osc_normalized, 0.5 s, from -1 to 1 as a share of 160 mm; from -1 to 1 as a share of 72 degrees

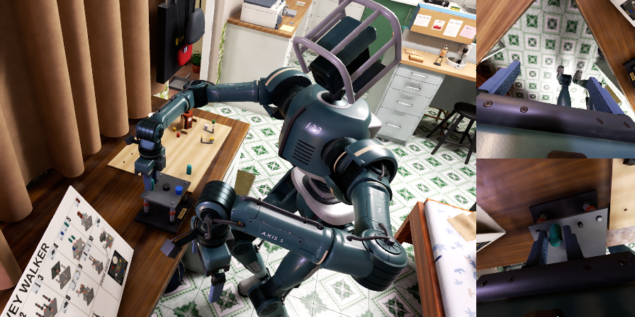R 526 -140 139, 0 0 -100, -64 -77 0, 26. L 496 310 292, 0 0 -100, 0 -100 0, 110. Base. Camera 672 685 930, -37 -69 -62, -92 37 15

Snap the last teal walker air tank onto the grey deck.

[-0.025, -0.025, 0.218, 0.000, 0.000, 0.000, 0.53, 0.000, 0.000, 0.000, 0.000, 0.000, 0.000, -1.00, 0.000, 0.000, 0.000]
